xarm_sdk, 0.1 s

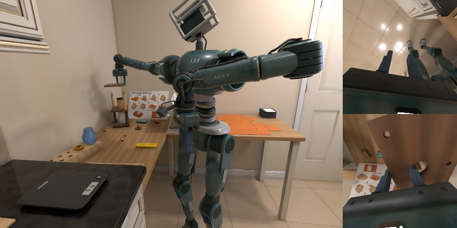R 173 -746 388, -8 -17 -98, 89 -45 1, 44. L 370 272 271, -1 0 -100, -35 -94 0, 37. Base. Camera 727 672 536, -58 -77 -28, -79 61 -3
right.set_servo_cartesian([173.4, -745.5, 387.7, 179.7, 10.7, 63.3])
right.set_gripper_position(339)
left.set_servo_cartesian([370.4, 272.0, 271.2, -179.9, 0.5, -20.2])
left.set_gripper_position(285)
base.move(0.0, 0.0, 0.0)

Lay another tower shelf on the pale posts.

right.set_servo_cartesian([147.9, -785.9, 384.3, 179.5, 11.4, 64.7])
right.set_gripper_position(261)
left.set_servo_cartesian([370.7, 272.2, 271.0, -179.9, 0.5, -20.2])
base.move(0.1, 0.2, 0.0)
